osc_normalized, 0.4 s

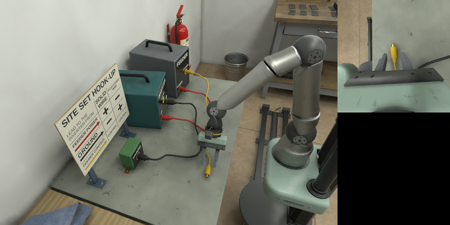R 376 247 47, -3 51 -86, 100 6 0, 38. Base. Camera 271 819 857, 31 -67 -67, -93 -36 -7

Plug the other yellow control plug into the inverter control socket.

[-0.005, 0.068, -0.148, 0.000, 0.000, 0.014, 0.31, 0.000, 0.000, 0.000]
